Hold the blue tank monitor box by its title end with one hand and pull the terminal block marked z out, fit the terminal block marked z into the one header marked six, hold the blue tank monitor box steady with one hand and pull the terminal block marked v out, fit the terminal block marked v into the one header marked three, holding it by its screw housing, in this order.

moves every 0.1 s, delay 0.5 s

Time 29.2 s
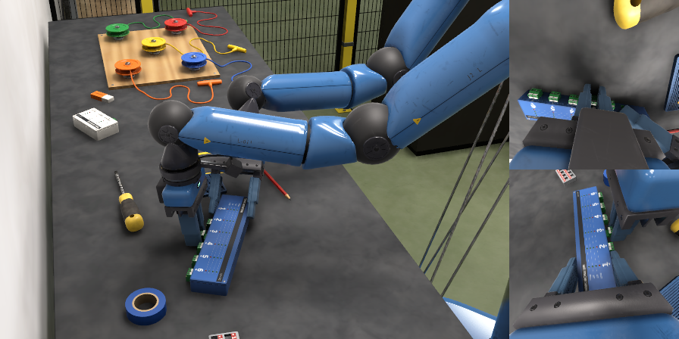C533 R488670480488571430402500517060e569629551 L473675468512599497519500598015e546619466

R495502501500503502500 L506501499500500498500
R493502502500505502500 L508502499500500497500
R490502502500506503500 L509502499500500496500
R489502502 L510502499
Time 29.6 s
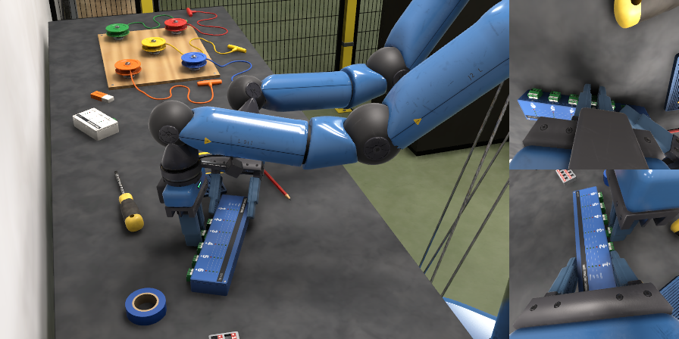C533 R488670480488571430401500517060e569629551 L473675468512599497519500598015e546619466

R489502502 L509503499
R489502502501506503500
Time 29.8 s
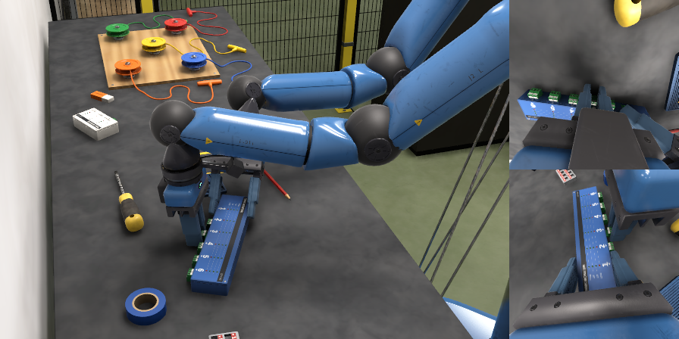C533 R488670480488571430401500517060e569629551 L473674468511599497519500598015e546619466

R490502502
R493502501501505502500 L505502500500500497500
